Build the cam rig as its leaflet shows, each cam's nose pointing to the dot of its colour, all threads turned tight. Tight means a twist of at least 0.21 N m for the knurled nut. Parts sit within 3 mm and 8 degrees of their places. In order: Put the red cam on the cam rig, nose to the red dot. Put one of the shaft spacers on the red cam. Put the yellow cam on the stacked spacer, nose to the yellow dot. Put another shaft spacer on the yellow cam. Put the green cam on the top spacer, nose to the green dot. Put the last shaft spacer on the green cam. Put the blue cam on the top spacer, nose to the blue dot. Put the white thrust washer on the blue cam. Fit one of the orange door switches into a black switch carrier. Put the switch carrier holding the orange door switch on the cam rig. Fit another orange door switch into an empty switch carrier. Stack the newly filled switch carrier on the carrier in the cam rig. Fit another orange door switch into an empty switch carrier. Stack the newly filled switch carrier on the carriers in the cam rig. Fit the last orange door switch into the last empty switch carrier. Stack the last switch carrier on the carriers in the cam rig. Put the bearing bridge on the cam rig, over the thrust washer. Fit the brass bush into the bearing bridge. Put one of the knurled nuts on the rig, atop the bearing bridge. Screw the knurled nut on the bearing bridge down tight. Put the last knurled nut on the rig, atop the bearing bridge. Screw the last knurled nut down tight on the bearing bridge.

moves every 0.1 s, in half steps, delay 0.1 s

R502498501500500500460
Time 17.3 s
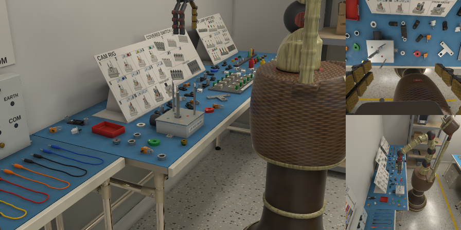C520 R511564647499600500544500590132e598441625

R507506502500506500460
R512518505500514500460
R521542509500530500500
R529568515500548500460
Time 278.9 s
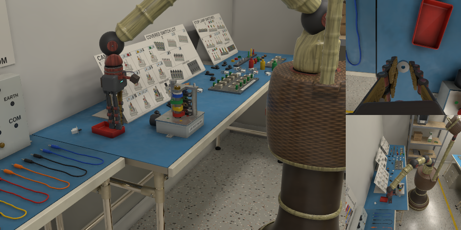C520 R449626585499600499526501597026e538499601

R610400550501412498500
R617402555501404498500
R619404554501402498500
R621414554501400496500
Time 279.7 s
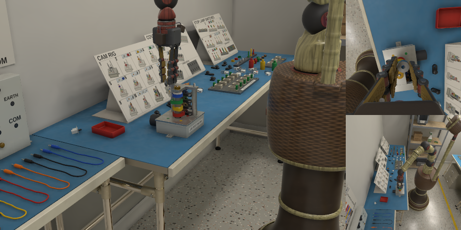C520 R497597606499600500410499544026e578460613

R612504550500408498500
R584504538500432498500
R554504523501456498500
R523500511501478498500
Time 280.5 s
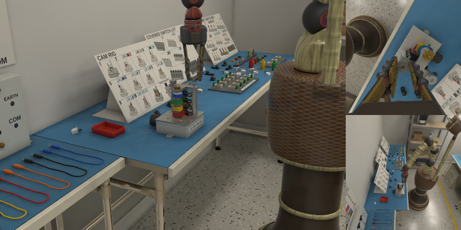C520 R515598614500600500400500492026e590455617

hold
R502500501
R502504501
R504510501
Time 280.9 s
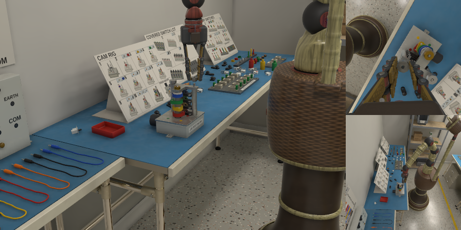C520 R515599614500600500400500492026e589455617

R504514501
R504514501
R502512501
R502506501
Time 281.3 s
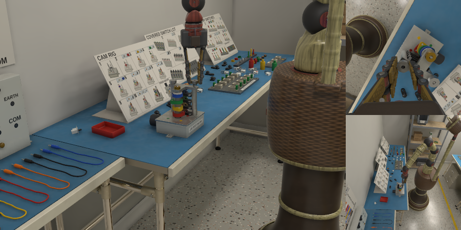C520 R515602614500600500400500492026e587457617

hold
R504498501
hold
R504498501500508500500
R502498501500546500500
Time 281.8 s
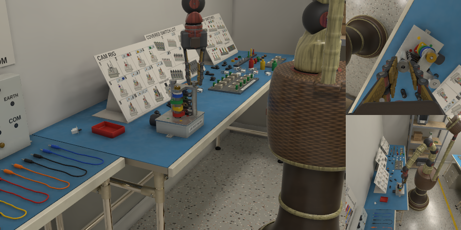C520 R515603614500600500400500493026e587457617

R502498501500586500500
R502498501502608500500
R502498501502614500500
R502498501500616500500
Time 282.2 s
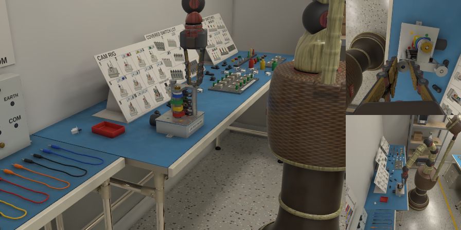C520 R515603614500600500413500550026e587457616

R502498501500616500500
R502498501500614500500
R502498501502614500500
R504498501502614500500
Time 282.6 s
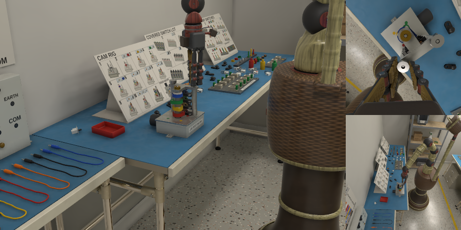C520 R515603614500600500477500597026e587457617

R504498501502614500500
R504498501500616502500
R504498501500616502500
R504498501502614500500
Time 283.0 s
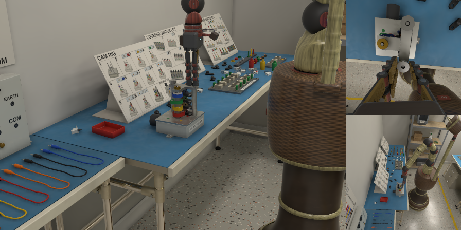C520 R515603615500600500555500583026e587457617

R504498501500614500500
R504498501500616500500
R504498501500616500500
R504498501502614500500
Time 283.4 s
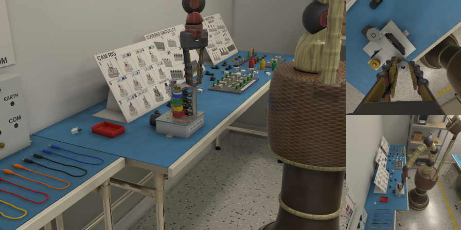C520 R516603615500600500599500517026e587457617

R504498501502614500500
R504498499500614500500
R504498499500616500500
R504498499500616500500
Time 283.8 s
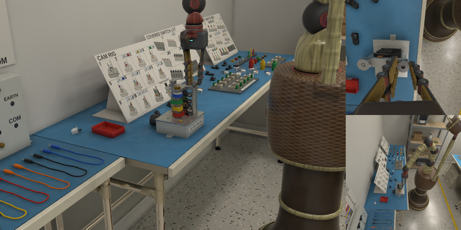C520 R516603614500600500580500440026e587457617

R504498499500608500500
R504498501500570500500
hold
hold
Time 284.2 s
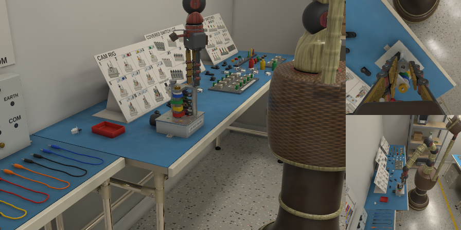C520 R516603614500600500531500405026e587457617

hold
R502498501500500500510
hold
hold
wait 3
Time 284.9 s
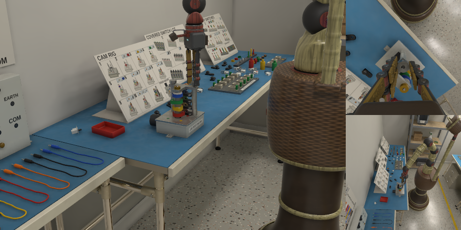C520 R516603614500600500531500405031e587457617

hold
hold
R502496501500474500500
R502496501500428500500
